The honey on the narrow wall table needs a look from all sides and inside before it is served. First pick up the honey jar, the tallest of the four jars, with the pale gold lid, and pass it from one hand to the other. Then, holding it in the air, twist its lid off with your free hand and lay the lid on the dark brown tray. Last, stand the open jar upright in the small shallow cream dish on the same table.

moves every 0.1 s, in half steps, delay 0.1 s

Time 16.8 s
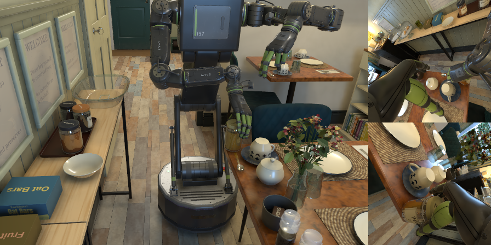C527 R556634495476596487550500413095t515492624i521602625m504602626r487601621l472601604e480594534 L580574495500600500570500571096t515512623i523394624m506394625r490460566l478461560e655536560

R507464508499500498500
R506454506501500497500
R502450503503500493500
R495448499505500490500
R481450488510502482500
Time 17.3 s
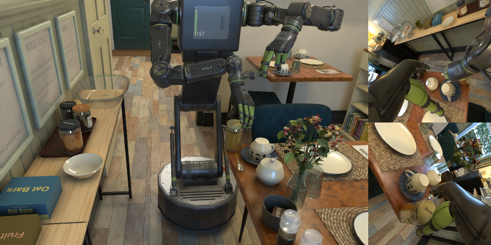C527 R558622496481598489550500413095t515492624i521602625m504602626r487601621l472601604e480591531 L580574495500600500570500571096t515512623i523394624m506394625r490460566l478461560e655536560

R470454481513502476500
R463456478514500473500
R461460477516500472500
R460462475516502469500e443494502
R461462477516502469500
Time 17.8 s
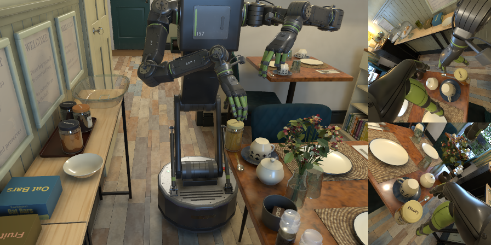C527 R549611490507600502549499413095t515492624i521602625m504602626r487602621l472601604e465590531 L580574495500600500570500571096t515512623i523394624m506394625r490460566l478461560e655536560

R461462481515502470500
R460464487515502470500
R459466494516502469500
R460468499516502469500
R462470502518502471500
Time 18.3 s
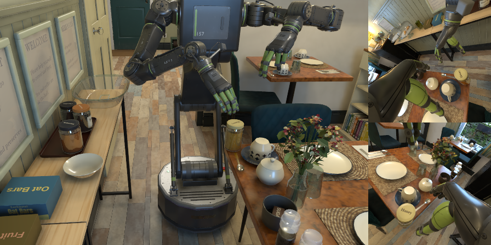C527 R540601487535592516547498412095t515492624i521602625m504602626r487602621l472601604e451590536 L580574495500600500570500571096t515512623i523394624m506394625r490460566l478461560e655536560

R461470505518502471500
R461470505515500470500 L497500502
R461470505515500470500 L495504503
R463470504516502469500 L488516503
R463470504516502469500 L480530502t500499500i500504501m500501500
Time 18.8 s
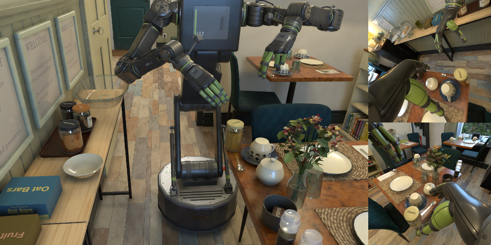C527 R531593489560575529545498411095t515492624i521602625m504602626r487602621l472601604e441591544 L579576495500600500570500571096t515512623i523394624m506394625r490460566l478461560e655537560

R462472507518502471500 L470546504t500490503i500508503m500505501r500499499l501499499
R464472505516502472500 L461560505499498498500t500496501i501503501m500505500r500499500
R466472506515502470500 L458568504t500488503i500507501m500507500r500500499
R470474509516500469500 L455570503500498500500t500501499i500499499m500500499
R478474511516500469500 L455572503m500499500r500500501
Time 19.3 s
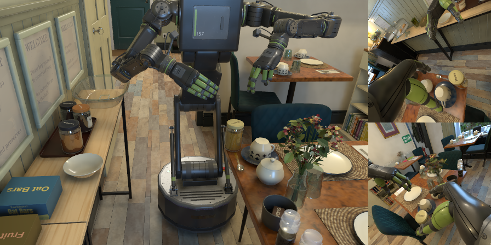C527 R522584490578550537544499410095t515492624i521602625m504602626r487602621l472601604e435594552 L569593495500600500569500572086t515502626i523403626m506400625r490460565l479461559e650544554

R487474513515502470500 L458568504498498501500i500496499r500500501l500500501
R496476516516502469500 L458562504t500503500
R503478517516500472500 L462556502e473526474
R505480516513500476500 L467544499
R504484514511502479500 L476534498
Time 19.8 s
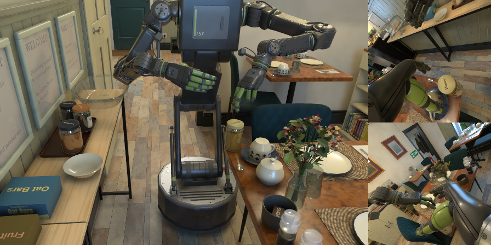C527 R521577494588521542543500410095t515492624i521602625m504602626r487602621l472601604e438599559 L558609495500600500569500573094t515508624i523399625m506398625r490460566l479461560e643552547

R504490511509502483500 L484522500
R502492508505500490500 L489512502
L494504501
hold
L501498502
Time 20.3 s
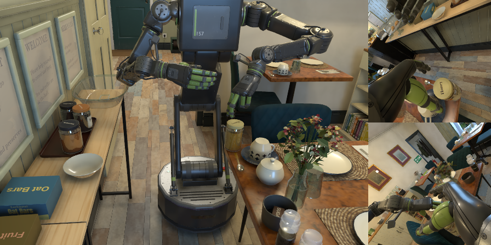C527 R521575495590512542542500409095t515492624i521602625m504602626r487602621l472601604e439601561 L555613495500600500569500573094t515508624i523399625m506398625r490460566l479461560e641555545

R502498503
hold
hold
R502498503 L500496504
R503498505
hold
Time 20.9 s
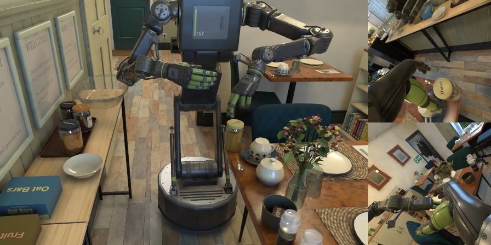C527 R522575496590512542542500409095t515492624i521602625m504602626r487602621l472601604e439601561 L555613495500600500569500573094t515508624i523399625m506398625r490460566l479461560e641555546

hold
hold
L499502503
L498510501
R501498502 L497522502
L497530502
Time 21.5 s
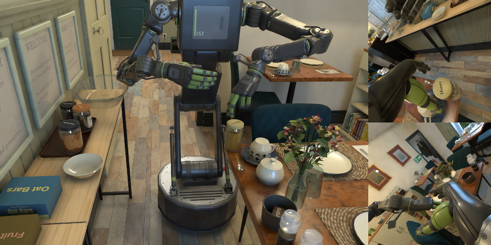C527 R522576496590512542542500409095t515492624i521602625m504602626r487602621l472601604e439601562 L555615495500600500569501573094t515508624i523399625m506398625r490460566l479461560e641556545

L496534500
L496538500
L498536501
L499532503t500495500i500506500m500505500
L499526503
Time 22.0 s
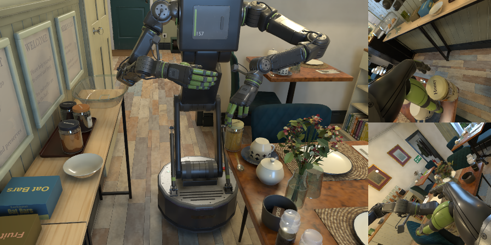C527 R522576496590512542542500409095t515492624i521602625m504602626r487602621l472601604e439601561 L554625495500600500569500573094t515508624i523399625m506398625r490460566l479461560e639562546

L501522502i500505500
L501514502t500498500
L501508502t500488501i500506501m500506500r500500498l500500498
Lt500496501i500503501m500502500r500500499l500500499
Lt500490501i500505501m500505500r500500498l500500498
